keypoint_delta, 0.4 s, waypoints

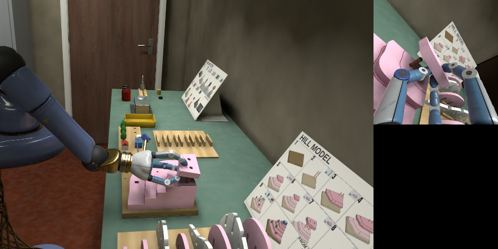R 26 474 838, 99 13 11, 15 -37 -91, 16, tips 0 -15 143, 20 10 146, -10 1 142. Base. Camera 617, 3 36 93, 100 -9 0

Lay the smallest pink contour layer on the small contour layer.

R500507501501495485497506511t500504498i484490492m508502497
